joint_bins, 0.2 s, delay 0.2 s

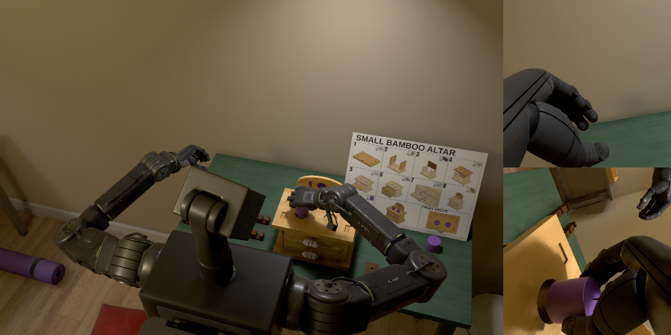R joints 58 43 -69 102 -99 42 125, 542 -58 194, 48 15 -86, -8 99 13, 36, tips 13 15 104, 18 63 105, 3 63 105, -11 58 102, -23 60 92. L joints 26 60 -24 109 54 -42 54, 581 271 264, 32 -53 -78, -95 -21 -25, 22, tips 13 -22 105, 18 -56 106, 4 -56 106, -11 -57 102, -23 -59 92. Torso joints 777. Base. Camera -415 -268 1342, 66 25 -70, 30 -95 -6

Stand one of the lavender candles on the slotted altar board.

128 127 127 127 128 128 128 66 128 128 128 128 128 128 128 128 128 128 128 128 128 128 128 128 128 128 128 128 128 128 70 128 128 128 128 128 128 128 128 128 128 128 128 128 128 128 128 128 128 128
